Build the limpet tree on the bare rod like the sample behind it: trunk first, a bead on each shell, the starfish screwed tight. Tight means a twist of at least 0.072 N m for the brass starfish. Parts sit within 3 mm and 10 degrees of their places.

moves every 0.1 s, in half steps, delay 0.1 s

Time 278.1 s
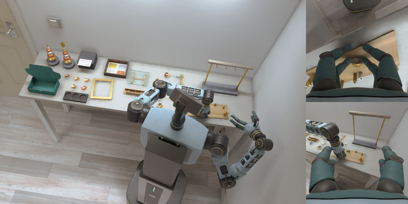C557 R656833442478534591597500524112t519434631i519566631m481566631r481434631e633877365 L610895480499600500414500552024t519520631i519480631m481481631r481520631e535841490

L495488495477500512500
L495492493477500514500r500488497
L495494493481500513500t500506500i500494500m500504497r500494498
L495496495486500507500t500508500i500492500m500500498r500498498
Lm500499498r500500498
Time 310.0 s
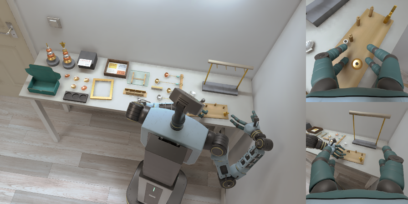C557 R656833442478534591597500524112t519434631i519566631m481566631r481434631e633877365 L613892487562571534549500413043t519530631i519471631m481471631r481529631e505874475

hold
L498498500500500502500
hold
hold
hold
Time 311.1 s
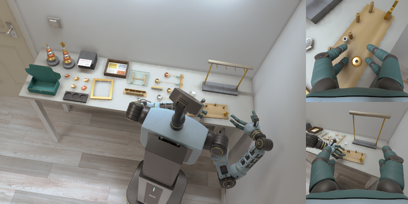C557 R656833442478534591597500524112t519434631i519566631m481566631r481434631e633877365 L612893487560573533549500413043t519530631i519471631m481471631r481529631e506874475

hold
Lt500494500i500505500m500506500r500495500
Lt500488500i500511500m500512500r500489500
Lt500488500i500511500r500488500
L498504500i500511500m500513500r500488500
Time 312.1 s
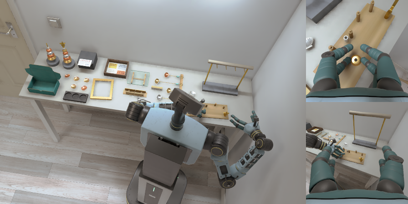C557 R656833442478534591597500524112t519434631i519566631m481566631r481434631e633877365 L611893486560573534549501413014t519515631i519484631m481477632r481517631e505874475

Lm500516495
Li500506498
hold
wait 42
L498494500
L498484500
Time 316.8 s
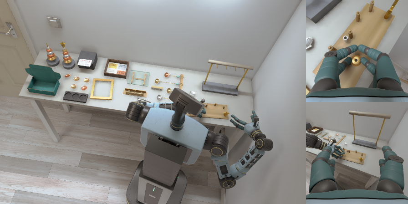C557 R656833442478534591597500524112t519434631i519566631m481566631r481434631e633877365 L611893486560573534549501413000t519509628i519494627m481479631r481516631e506874475

L498472500m500514495e506492509
L498466500e510490512
L496472497
hold
hold
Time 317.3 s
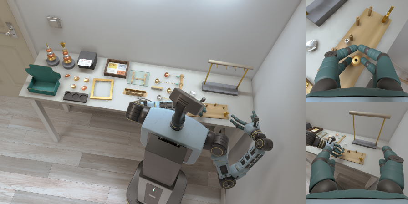C557 R656833442478534591597500524112t519434631i519566631m481566631r481434631e633877365 L611888486560573533549500413000t519509628i519494627m481480631r481516631e507873476

hold
L498498500
hold
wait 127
L498488500
L496474499
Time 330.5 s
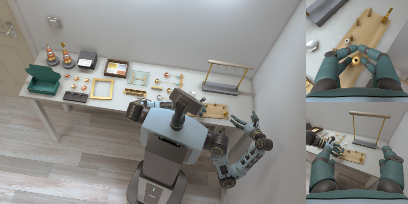C557 R656833442478534591597500524112t519434631i519566631m481566631r481434631e633877365 L611888486560573533549500413000t519509628i519494627m481480631r481516631e507873476

L491452506500498500500
L480436517500494500500
L460428539500490500500e493480525
L439426559500484500500e476478530
L424428577500480500500e461476533
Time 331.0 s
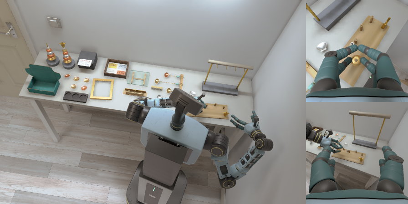C557 R656833442478534591597500524112t519434631i519566631m481566631r481434631e633877365 L607876491558573536552500415000t519509628i519494627m481480631r481516631e507870480

L414430587500478500500e455476530
L409430590500476500500e453474530
L406432592500476500500e452472527
L406432592502476500500
L406432592502476500500
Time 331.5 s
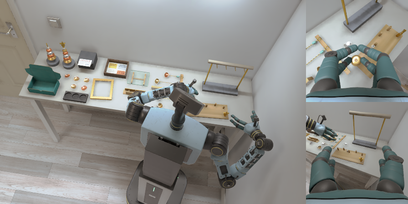C557 R656833442478534591597500524112t519434631i519566631m481566631r481434631e633877365 L590863509553573544564499423000t519509628i519494627m481480631r481516631e497865485

L406432592502476500500
L406432592500476500500
L406432594500476500500
L406432592500476500500e464460526
L411434588502476500500e467460524
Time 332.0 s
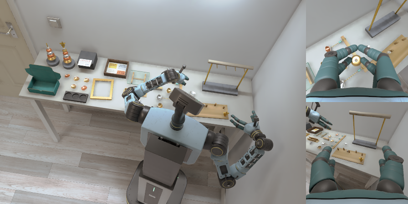C557 R656833442478534591597500524112t519434631i519566631m481566631r481434631e633877365 L574851525546573551574499433000t519509628i519494627m481480631r481516631e491861489

L417440581502478502500e471458523
L432450566502482500500
L450462547500486500500
L468476526
L483486513
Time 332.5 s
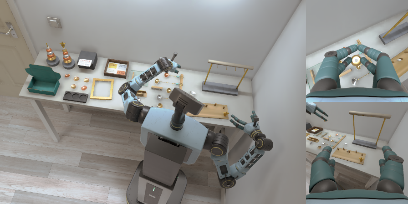C557 R656833442478534591597500524112t519434631i519566631m481566631r481434631e633877365 L560841539539573556582499443000t519509628i519494627m481480631r481516631e485854492

hold
hold
hold
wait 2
B499504501
B499512504
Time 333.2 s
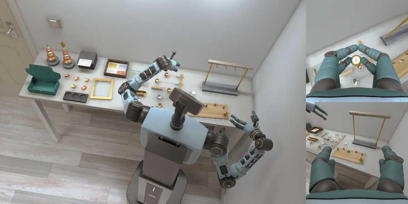C557 R656833442477534591597500524112t519434631i519566631m481566631r481434631e633877366 L558840540538573556583500444000t519509628i519494627m481480631r481516631e484853493

B497521508
B496530511
B495538514
B494545517
B492552520
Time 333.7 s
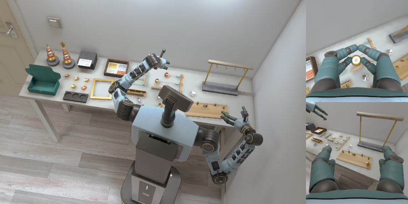C557 R637833451473534590596500528112t519434631i519566631m481566631r481434631e617877374 L535840545536573558585500448000t519509628i519494627m481480631r481516631e463853494

B491558522
B491562523
B491566524
B490568525
B489569526
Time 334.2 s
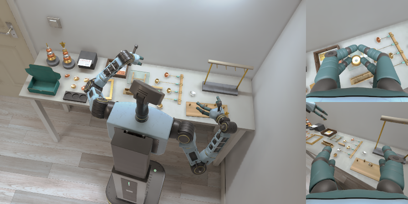C557 R598833466466534588593500536112t519434631i519566631m481566631r481434631e586877387 L489840551531573561589500455000t519509628i519494627m481480631r481516631e422853494

B489569527
B490569526
B490566525
B491562523
B492558521
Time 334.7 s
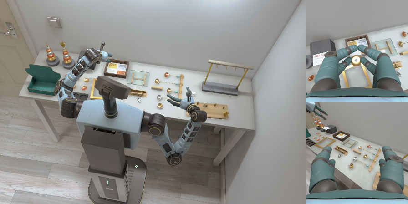C557 R559833478458534584590500544112t519434631i519566631m481566631r481434631e558877397 L443840553526573563593499463000t519509628i519494627m481480631r481516631e386853491

B493552519
B493545517
B494538515
B496530511
B498521508
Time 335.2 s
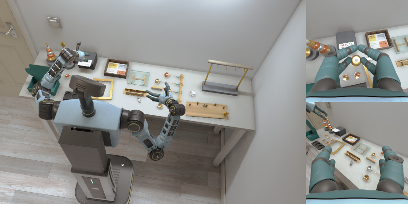C557 R529833484453534582587500550112t519434631i519566631m481566631r481434631e532877404 L409840551521573565595499469000t519509628i519494627m481480631r481516631e354853485

B499512505
hold
hold
hold
hold
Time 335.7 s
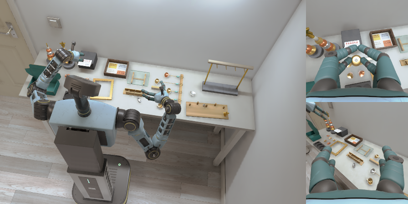C557 R525833485452534581586500551112t519434631i519566631m481566631r481434631e526877405 L404840551520573565596500470000t519509628i519494627m481480631r481516631e347853484

hold
hold
hold
hold
hold
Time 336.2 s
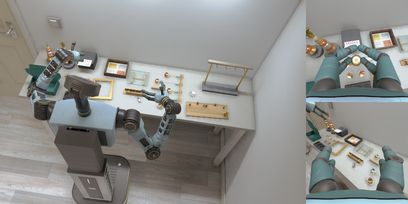C557 R525833485452534581586500551112t519434631i519566631m481566631r481434631e526877405 L404840551520573565596500470000t519509628i519494627m481480631r481516631e347853484

hold
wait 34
L485496503500498500500
L467494512500494500500
L438488523502490500500
L414484532502484498500
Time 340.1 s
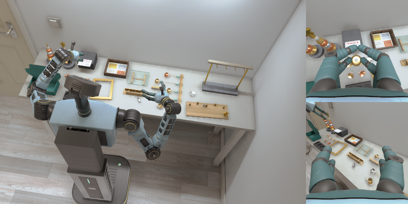C557 R525833485452534581586500551112t519434631i519566631m481566631r481434631e526877405 L402840552520573565596500471000t519509628i519494627m481480631r481516631e346853484

L392480540502482498500
L379478545502478498500
L374480549504476501500
L371484552504474501500
L373490556506472501500e468480486
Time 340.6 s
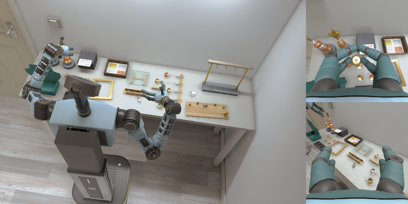C557 R525833485452534581586500551112t519434631i519566631m481566631r481434631e526877405 L380836561511572568599499485000t519509628i519494627m481480631r481516631e339850480

L374496561506468501500e473480491
L381502568506468501500
L385508575502470500500
L394514583498472500500
L404520585496476501500
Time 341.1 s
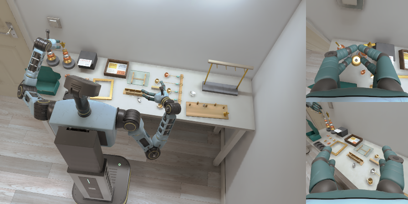C557 R525833485452534581586500551112t519434631i519566631m481566631r481434631e526877405 L358836572499571571600499502000t519509628i519494627m481480631r481516631e336847480

L420524574496482501500
L437526559496486501500
L453528540
L466528526
L481520515
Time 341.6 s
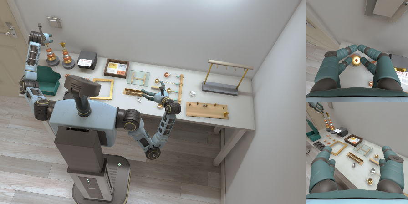C557 R525833485452534581586500551112t519434631i519566631m481566631r481434631e526877405 L342842587491573567599499515000t519509628i519494627m481480631r481516631e339842485

hold
hold
hold
hold
hold
hold
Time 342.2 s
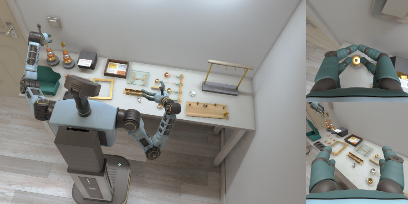C557 R525833485452534581586500551112t519434631i519566631m481566631r481434631e526877405 L340844588490573567599499515000t519509628i519494627m481480631r481516631e339842485

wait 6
L502506498
L504512499
L504516499
L502516498
L502514498
L500516498
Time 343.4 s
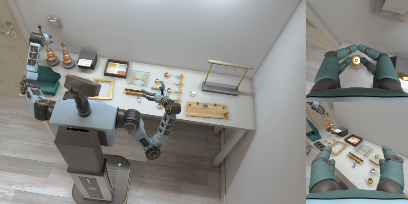C557 R525833485452534581586500551112t519434631i519566631m481566631r481434631e526877405 L340846589490573567599499515000t519509628i519494627m481480631r481516631e340843485

L500522498
L500530498
L500534498
L500536498
L500532498
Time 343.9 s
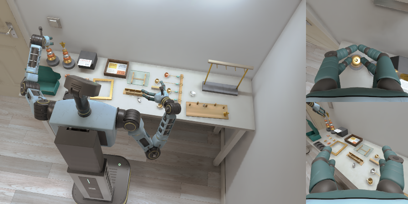C557 R525833485452534581586500551112t519434631i519566631m481566631r481434631e526877405 L341851589490573568599499515000t519509628i519494627m481480631r481516631e339845484

L500526498
Lt500504501i500495501m500508497r500494497
Lt500513502i500485503m500499499r500504499
Lt500518503i500479504m500493500r500511500
Lm500492500r500511501
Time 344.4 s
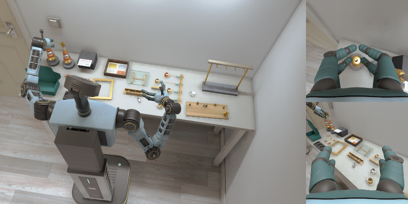C557 R525833485452534581586500551112t519434631i519566631m481566631r481434631e526877405 L341856589490573567599499515008t519513629i519490628m481480631r481517630e339847482

Lt500508501m500493501r500509501
Lm500496500
Lr500502500
hold
Li500499500
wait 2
L502496482t500502500i500498500m500498500r500502500e488500489
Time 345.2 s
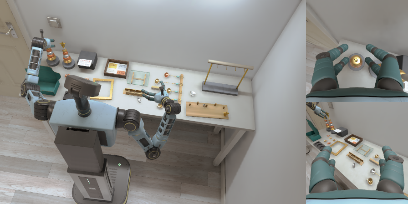C557 R525833485452534581586500551112t519434631i519566631m481566631r481434631e526877405 L341856589490573567599499515039t519528631i519472631m481471631r481529631e339848482

L505490462
L509480433i500498500m500499500r500501500
L514472407t500495500i500505500m500504500r500495500
L530468390500502500500i500505500r500495500
L551470386498506500500t500495500i500505500m500504500r500495500
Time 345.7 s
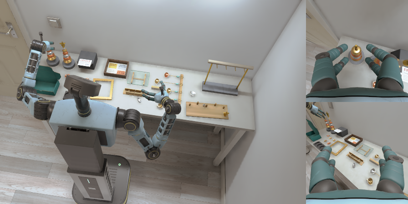C557 R525833485452534581586500551112t519434631i519566631m481566631r481434631e526877405 L343852577490573568599499515036t519526631i519474631m481473631r481527631e333850474

L582482404498514500500t500495500i500505500m500504500r500495500e477514461
L611494432498520500500m500504500r500495500e499514485
L632508459498526500500m500504500
L645516478498528500500t500497499i500505499m500504499r500495499
L651520487498530500500t500500499i500501500m500502500r500499500
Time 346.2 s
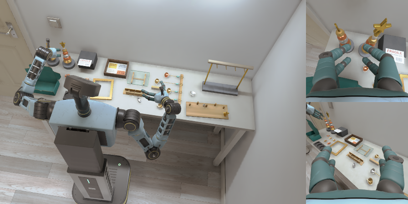C557 R525833485452534581586500551112t519434631i519566631m481566631r481434631e526877405 L363851564498573568600500503025t519521631i519479631m481478631r481521631e333853471

L653520489498530500500t500501500
L653518491500530500500t500501501
L653520491500530500500r500501500
L652520493500532500500i500499500e564512539
L652520493500532498500e566510537
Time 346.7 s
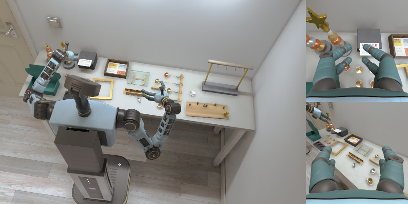C557 R525833485452534581586500551112t519434631i519566631m481566631r481434631e526877405 L390855563510574567599500485025t519521631i519480631m481479631r481520631e342857477

L646520492500530498500e566508536
L636518492500528498500e565506531
L611514493500522498500
L583510494500518498500
L550506496
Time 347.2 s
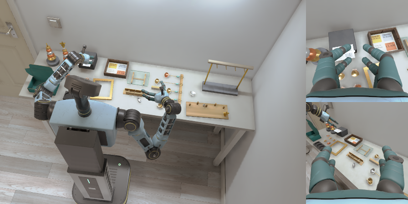C557 R525833485452534581586500551112t519434631i519566631m481566631r481434631e526877405 L417859562522574564595500468026t519521631i519479631m481479631r481521631e355858484

hold
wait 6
L496500497
hold
hold
hold
